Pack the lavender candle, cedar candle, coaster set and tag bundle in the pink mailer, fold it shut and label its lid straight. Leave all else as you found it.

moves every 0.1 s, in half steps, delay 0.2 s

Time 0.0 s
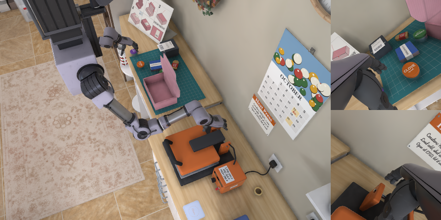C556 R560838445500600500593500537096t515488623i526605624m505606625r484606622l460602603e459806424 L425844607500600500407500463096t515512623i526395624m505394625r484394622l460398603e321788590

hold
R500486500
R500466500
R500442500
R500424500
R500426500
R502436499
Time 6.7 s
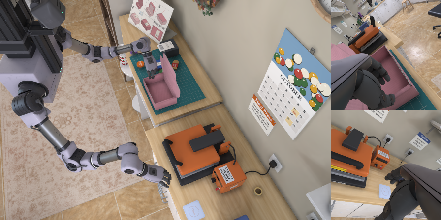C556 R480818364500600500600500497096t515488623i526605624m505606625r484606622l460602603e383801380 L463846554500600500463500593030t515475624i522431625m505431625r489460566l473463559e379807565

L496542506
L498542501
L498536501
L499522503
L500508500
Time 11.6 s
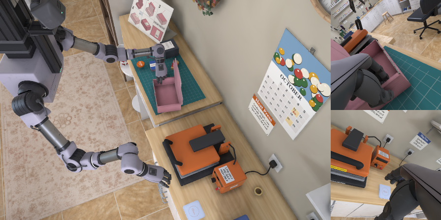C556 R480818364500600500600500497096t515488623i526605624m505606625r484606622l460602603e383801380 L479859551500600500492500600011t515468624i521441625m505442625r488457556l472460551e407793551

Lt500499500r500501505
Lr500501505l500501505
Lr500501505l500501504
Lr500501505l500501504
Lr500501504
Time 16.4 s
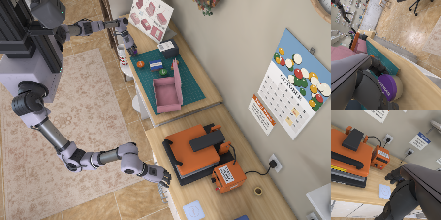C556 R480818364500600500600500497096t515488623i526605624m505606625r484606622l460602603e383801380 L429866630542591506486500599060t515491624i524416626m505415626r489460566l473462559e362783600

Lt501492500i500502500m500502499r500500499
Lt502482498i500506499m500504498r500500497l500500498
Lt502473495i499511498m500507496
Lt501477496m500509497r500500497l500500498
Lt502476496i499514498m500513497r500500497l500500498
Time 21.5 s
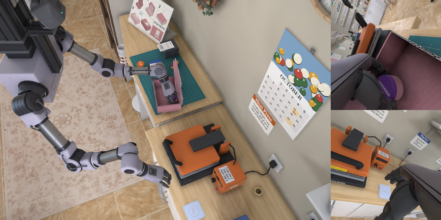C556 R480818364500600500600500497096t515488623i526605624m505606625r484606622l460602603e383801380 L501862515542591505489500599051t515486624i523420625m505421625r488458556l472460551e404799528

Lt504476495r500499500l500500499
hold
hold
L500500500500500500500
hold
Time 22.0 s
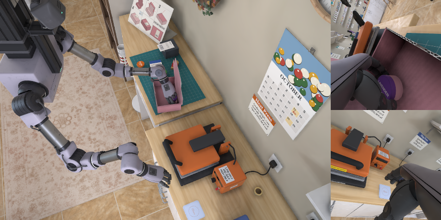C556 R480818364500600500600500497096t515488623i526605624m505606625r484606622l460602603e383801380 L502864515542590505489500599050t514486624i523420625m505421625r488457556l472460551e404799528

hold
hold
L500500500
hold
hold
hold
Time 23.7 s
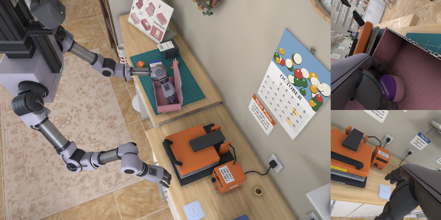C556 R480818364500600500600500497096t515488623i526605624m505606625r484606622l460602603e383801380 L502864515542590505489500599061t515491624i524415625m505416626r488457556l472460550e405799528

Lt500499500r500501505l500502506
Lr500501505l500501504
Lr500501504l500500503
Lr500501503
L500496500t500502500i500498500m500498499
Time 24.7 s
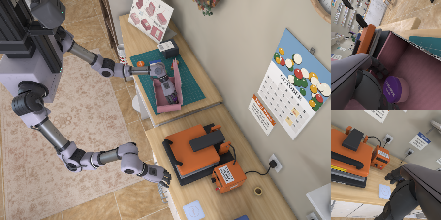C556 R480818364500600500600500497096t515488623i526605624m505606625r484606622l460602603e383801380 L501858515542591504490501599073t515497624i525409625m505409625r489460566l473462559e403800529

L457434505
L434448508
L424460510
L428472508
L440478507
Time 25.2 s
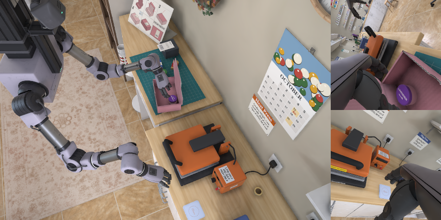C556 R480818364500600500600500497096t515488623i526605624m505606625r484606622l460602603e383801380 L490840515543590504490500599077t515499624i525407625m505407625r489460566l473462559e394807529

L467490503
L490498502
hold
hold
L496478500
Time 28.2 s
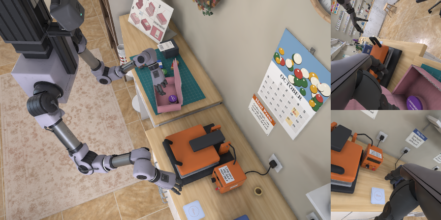C556 R494818356500600500600500493096t515488623i526605624m505606625r484606622l460602603e398801377 L486827510542591502494501600077t515499624i525407625m505407625r489460566l473462559e396817528

L501526566494466507500
L501526571494464507500
L500528574496464506500
L502526573496464506500
L504526572496464506500
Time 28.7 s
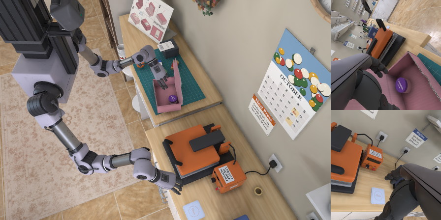C556 R494818357500600500600500493096t515488623i526605624m505606625r484606622l460602603e398801377 L486832525535593509468504595077t515499624i525407625m505407625r489460566l473462559e390817543

L504528572495464509500
L501528571495464509500
L502526573496464506500
L502526573496464506500
L503528575496462506500
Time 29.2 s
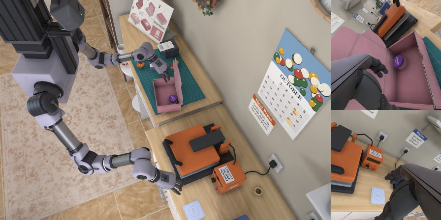C556 R494818357500600500600500493096t515488623i526605624m505606625r484606622l460602603e398801377 L487840546524596514436504577077t515499624i525407625m505407625r489460566l473462559e384814559

L504526572496464506500
L502528573497464508500
L502526573497464508500
L502524562496468506500
L502520551497474503500
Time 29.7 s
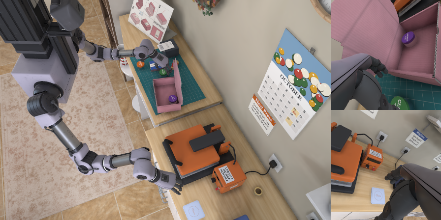C556 R494818357500600500600500493096t515488623i526605624m505606625r484606622l460602603e398801377 L487848566512598516414502551077t515499624i525407625m505407625r489460566l473462559e381810569

L501510530499484503500
hold
hold
hold
L497524499502502499500
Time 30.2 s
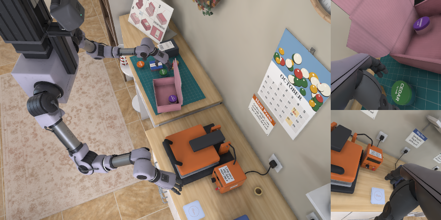C556 R494818356500600500600500493096t515488623i526605624m505606625r484606622l460602603e398801377 L487851575506599515407500536077t515499624i525407625m505407625r489460566l473462559e381808573

L495548498
L495560498
L499556498
L502542499
L499528498
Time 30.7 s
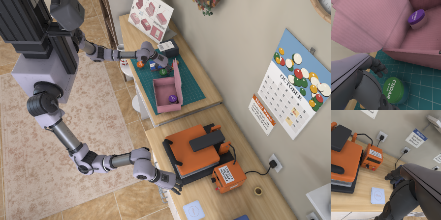C556 R494818356500600500600500493096t515488623i526605624m505606625r484606622l460602603e398801377 L486860575506598516407500537077t515499624i525407625m505407625r489460566l473462559e381810569

L498516501
hold
hold
hold
Lt500495500i500504500m500504500
Lt500492500i499507500m500507500
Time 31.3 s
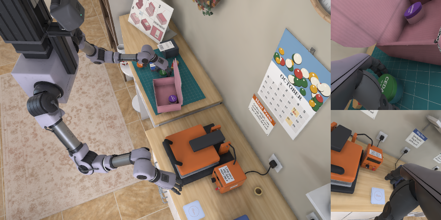C556 R494818357500600500600500493096t515488623i526605624m505606625r484606622l460602603e398801377 L486866574507598516407500537077t515499624i525407625m505407625r489460566l473462559e381811566

Lt500489500i499510500m500510500
Lt500489500i499510500m500511500
Lt500489500i499510500m500511500
Lt500490500i499510500m500511500
Lt501498500i500501500m500501500
Lt501488498i500504499m500504498r500500498l500500498
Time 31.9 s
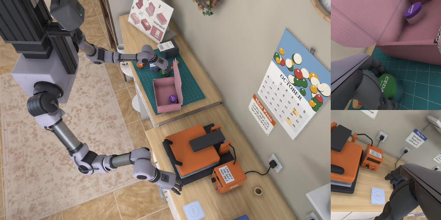C556 R494818356500600500600500493096t515488623i526605624m505606625r484606622l460602603e398801377 L486866574507598516407500537052t515487624i524420625m505420625r489460566l473462559e381811566

Lt502478496i499508498m500507497r500500497
Lt502477496i499510499m500510498l500500497
Lt502476495i499513498m500513497r500500497
Lr500500497l500500498
Lt502477496l500500498
Lr500499497l500500498
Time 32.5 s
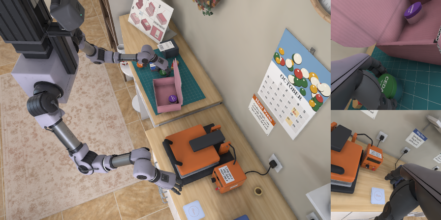C556 R494818356500600500600500493096t515488623i526605624m505606625r484606622l460602603e398801377 L486866574507598516407500537049t515485624i523421625m505421625r489460562l473462556e381811566

hold
L500490500r500499497l500499498
L500472500
L500454496502502499500
L498440490500508500500r500499499l500499498
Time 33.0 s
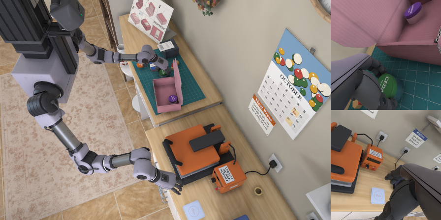C556 R494818356500600500600500493096t515488623i526605624m505606625r484606622l460602603e398801377 L486865574507598516407500537049t515485624i523421625m505421625r488459558l473462553e381811566

L496438480500518500500
L491448469500526500500
L490460459500532500500
L487464453498536501500
L488466455498538501500
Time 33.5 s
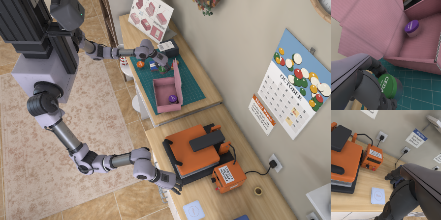C556 R494818357500600500600500493096t515488623i526605624m505606625r484606622l460602603e398801377 L485852570509598516412500548049t515485624i523421625m505421625r488457556l472460551e380809572

L488466455500538500500
L489470448500538500500
L493476440498536501500
L498486427499536503500
L504496414499538503500
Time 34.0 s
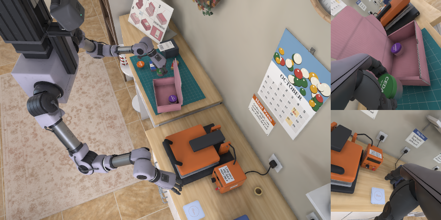C556 R494818357500600500600500493096t515488623i526605624m505606625r484606622l460602603e398801377 L482843558514598513433500574049t515485624i523421625m505421625r488457556l472460551e381807573

L508504404498538501500
L508506399500538500500
L508508399500536500500
L511508396500538500500
L510506405500534500500
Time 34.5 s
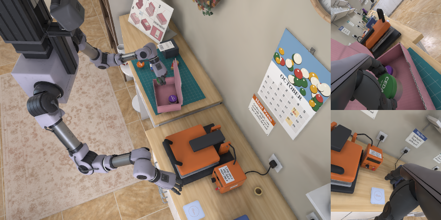C556 R494818357500600500600500493096t515488623i526605624m505606625r484606622l460602603e398801377 L483842535517598507461500592049t515485624i523421625m505421625r488457556l472460551e391814554

L507506422501528502500
L505504444501520502500
L503502475500510500500
L500500496
hold
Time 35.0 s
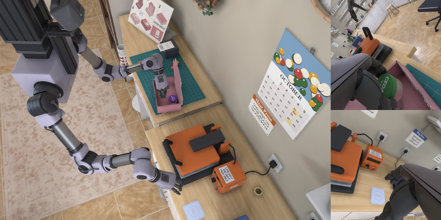C556 R494818356500600500600500493096t515488623i526605624m505606625r484606622l460602603e398801377 L485844513518598503488499599049t515485624i523421625m505421625r488457556l472460551e400815531

hold
L500526500498500501500
L498552501
L496566502
L500564500
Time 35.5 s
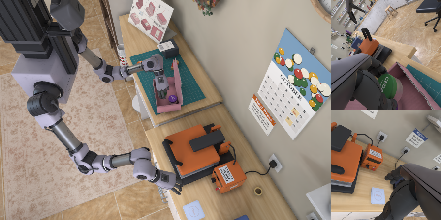C556 R494818357500600500600500493096t515488623i526605624m505606625r484606622l460602603e398801377 L485846512518598502489500599049t515485624i523421625m505421625r488457556l472460551e400815531

L500560500500500500500
L500550500
L500536500
L500522500
L500510500
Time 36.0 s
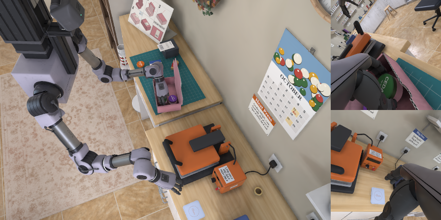C556 R494818356500600500600500493096t515488623i526605624m505606625r484606622l460602603e398801377 L485862512517599501490500599049t515485624i523421625m505421625r488457556l472460551e398816530

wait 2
Lt501482497i499509499m500509498l500499500
Lt500494500i500503500m500503500
Lt500501500i500499500m500499500l500501500
Ll500501500
Li500499500m500499500
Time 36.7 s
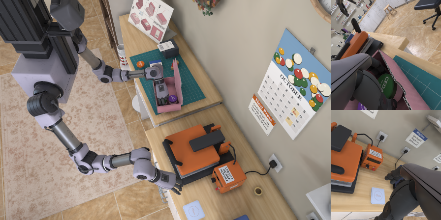C556 R494818357500600500600500493096t515488623i526605624m505606625r484606622l460602603e398801377 L485865512517598501490500599050t514486624i523421625m505421625r488457556l472460551e398816530

Lt501500500i500499500m500499500
Lt500502500i500497500m500497500
Lt500504500i500496500m500496500
Li500498500m500498500
Lt500502500r500501504l500501503
Lr500501505l500501504
Lt500499500r500501505l500501506
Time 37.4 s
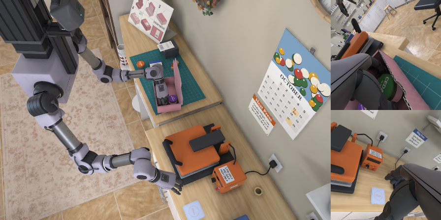C556 R494818356500600500600500493096t515488623i526605624m505606625r484606622l460602603e398801377 L485865512517598501490500599060t515491624i524416625m505416625r488457556l472461551e398816530

Lr500501505l500501505
Lr500501505l500501504
hold
L500496500t500501500i500498500m500498500
L500478500t500505500i500495500m500495500l500500501
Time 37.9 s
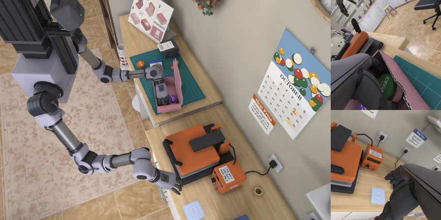C556 R494818356500600500600500493096t515488623i526605624m505606625r484606622l460602603e398801377 L485865512517598501490500599059t515490624i524416625m505416625r489460565l473463558e398816530

L500454500t500508500i501492500m500491500
L501430502t500511500i501490500m500490500
L500416504500498500500t500511500i501490500m500489500
L499424513498492501500t501511500i501490500m500489500
L497446525499482503500t501510499m500489500
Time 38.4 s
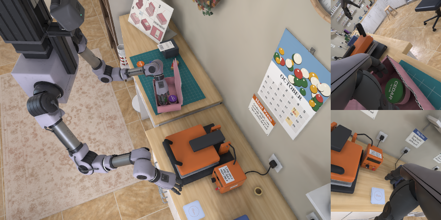C556 R494818356500600500600500493096t515488623i526605624m505606625r484606622l460602603e398801377 L485853512518598502489500599079t514500624i525406625m505406625r489460566l473463560e398816531

L496470538497472503500i500495500
L496488547497466503500i500496499
L497496551497464503500
L497496551496464502500
L497496551496464502500
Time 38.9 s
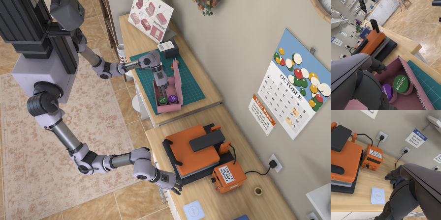C556 R494818357500600500600500493096t515488623i526605624m505606625r484606622l460602603e398801377 L484843521515599503468502595096t515512623i526395625m505394626r489460566l473463560e396816539

L495496552496464502500
L498496553496464502500
L497496551496464502500
L495496552497462503500
L495496552497462503500
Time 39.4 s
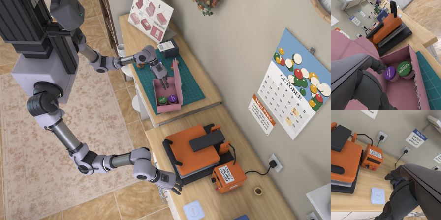C556 R494818357500600500600500493096t515488623i526605624m505606625r484606622l460602603e398801377 L483842535512599504439504579096t515512623i526394624m505394626r489460566l473463560e388816552

L497496551496464502500
L496496554496464502500
L495498552497464503500
L496498554497464503500
L497498555496464502500
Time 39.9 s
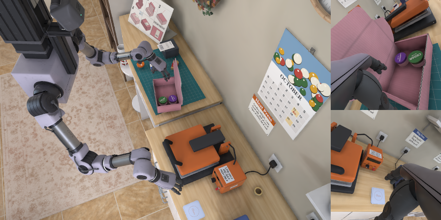C556 R494818356500600500600500493096t515488623i526605624m505606625r484606622l460602603e398801377 L482841549508600504416504554096t515512623i526394624m505394626r489460566l473463560e381813563

L493502561498462501500
L489512572499462503500
L484520582497464503500
L483524589496464502500
L480526593496464502500
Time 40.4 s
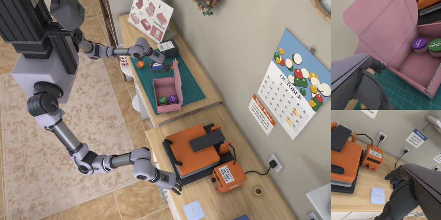C556 R494818356500600500600500493096t515488623i526605624m505606625r484606622l460602603e398801377 L479842565504600503403503522096t515512623i526394624m505394626r489460566l473463560e375808574

L480528593497464503500
L481526590499464503500
L483524580498468501500
L485520564498476501500
L491512541501486502500
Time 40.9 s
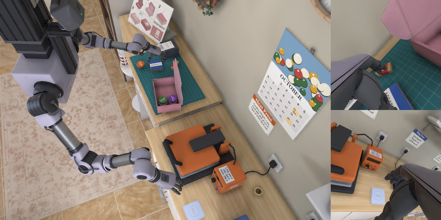C556 R494818357500600500600500493096t515488623i526605624m505606625r484606622l460602603e398801377 L474849589501600500401501489096t515512623i526394624m505394626r489460566l473463560e368798588

hold
L500500500500498500500
hold
hold
L501528497
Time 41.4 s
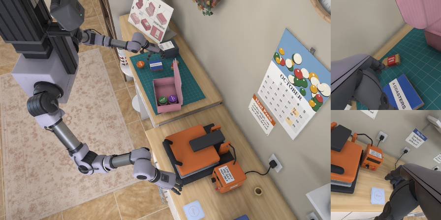C556 R494818356500600500600500493096t515488623i526605624m505606625r484606622l460602603e398801377 L472851596500600500402500480096t515512623i526394624m505394626r489460566l473463560e367794591

L501554497
L498568496
L500562500502502499500
L500550500
L499536498
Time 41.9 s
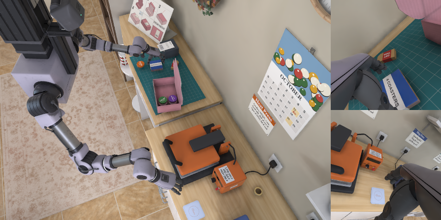C556 R494818356500600500600500493096t515488623i526605624m505606625r484606622l460602603e398801377 L472860596500600499402500480096t515512623i526394624m505394626r489460566l473463560e368800585

L500518500
hold
hold
hold
Lt500494502i500502501m500502500
Lt500491501i499505501m500505500
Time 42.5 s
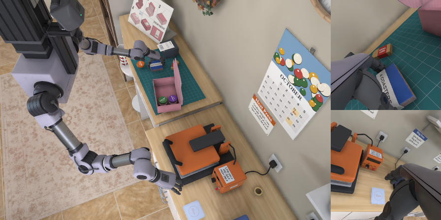C556 R494818357500600500600500493096t515488623i526605624m505606625r484606622l460602603e398801377 L473868596500600500402500481096t515512623i526394624m505394626r489460566l473463560e369804580

Lt500488501i499508501m500509500
Lt499493500i499509500m500510500
Lt500504500i500499500m500511500
Lt500495501i500502501m500501500
Lt501482501i500506501m500502500r500500498l500499498
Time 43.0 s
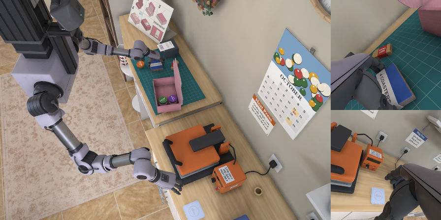C556 R494818356500600500600500493096t515488623i526605624m505606625r484606622l460602603e398801377 L472868596500600500402500481087t515504624i525402625m505402625r489460566l473463560e369804580

Lt501470501i499512502m500506500r500500497l500500497
Lt501474500i499513502m500511500
Li499514502m500513500r500500497l500500498
Lr500500497l500500498
Ll500500498
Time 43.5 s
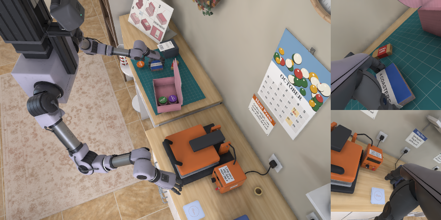C556 R494818356500600500600500493096t515488623i526605624m505606625r484606622l460602603e398801377 L472868596500600500402500481084t515500625i525401625m505401625r489460563l473463557e369804580

Lm500512500r500500497l500500498
L500496500
L500484500t502475500r500499497l500499498
L499466498
L502448488
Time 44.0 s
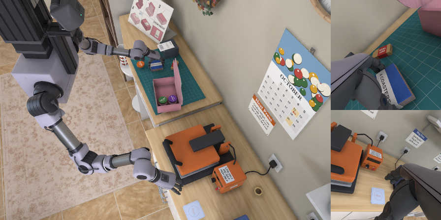C556 R494818356500600500600500493096t515488623i526605624m505606625r484606622l460602603e398801377 L472868596500600500402500481084t515501625i525402626m505402625r488459559l473462554e369804580

L506438472t503476500r500499499l500499498
L508442445501504502500
L512454424
L516464409500504500500
L520472403500504500500
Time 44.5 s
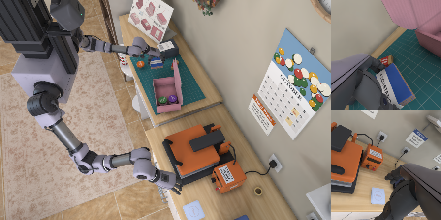C556 R494818357500600500600500493096t515488623i526605624m505606625r484606622l460602603e398801377 L474854588500600501402500482084t516501625i525402626m505402625r488458556l472461551e367802583

L527482402498504501500
L532488398
L533490402500502500500
L532492400
L534492399500502500500
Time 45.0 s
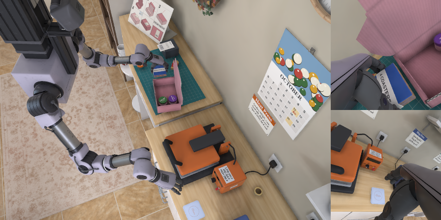C556 R494818356500600500600500493096t515488623i526605624m505606625r484606622l460602603e398801377 L480849562500600500401500485084t516501625i525402626m505402625r488458556l472461551e375815561

L533494402
L530494414
L522494433
L513496464500502500500
hold
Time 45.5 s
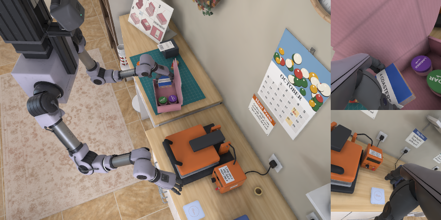C556 R494818356500600500600500493096t515488623i526605624m505606625r484606622l460602603e398801377 L489847538500600500401500486084t516501625i525402626m505402625r488458556l472461551e386820530

L500500500
Lt501475500r500499499l500499500
hold
L500498500
L500512500500498500500
L500538500
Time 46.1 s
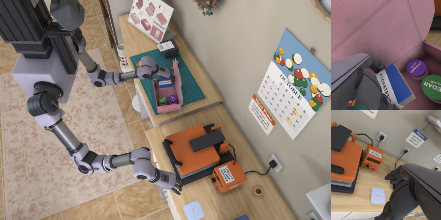C556 R494818356500600500600500493096t515488623i526605624m505606625r484606622l460602603e398801377 L490847535500600500401500487084t515501625i525402626m505402625r488457555l472460551e388819525

L500560500500498500500
L500566500500498500500
L500564500
L500556500
L500544500
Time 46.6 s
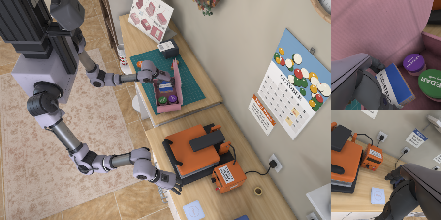C556 R494818356500600500600500493096t515488623i526605624m505606625r484606622l460602603e398801377 L490857535500600500401500485084t515501625i525402626m505402625r488457555l472460551e386819525

L500528500
L500514500
L500504500
hold
hold
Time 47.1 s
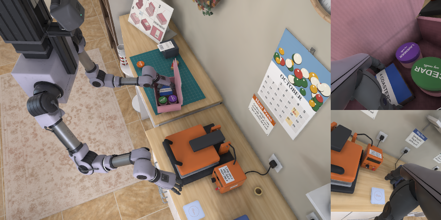C556 R494818356500600500600500493096t515488623i526605624m505606625r484606622l460602603e398801377 L490867535500600500401500485084t515501625i525402626m505402625r488457555l472460551e385820525

Lt501488501i500507501m500506500
Lt500501500i500501500m500501500
Li500499500m500499500
hold
Lt500499500i500499500m500499500
Lt500500501i500499500m500498500
Lt500503500m500496500
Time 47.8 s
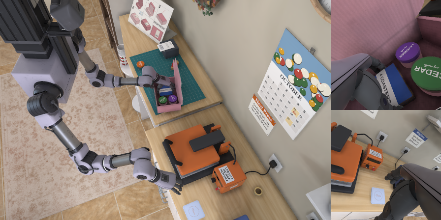C556 R494818357500600500600500493096t515488623i526605624m505606625r484606622l460602603e398801377 L490867535500600500401500485088t515504624i525400625m505401625r488457555l472460551e385820525

Lt500503500i500497500
Lm500499500
hold
hold
Lt500499500
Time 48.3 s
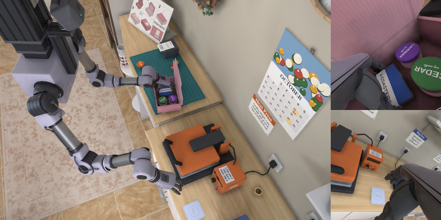C556 R494818356500600500600500493096t515488623i526605624m505606625r484606622l460602603e398801377 L490867535500600500401500485095t515507624i526396625m505398625r488457555l472460551e385820525

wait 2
L500488500
L500472500i500501500
L500460500t500501500r500501502l500501501
L500456500t500502500r500501505l500501504
L500472500t500502500i500501500r500501505l500501504
Lr500501505l500501505
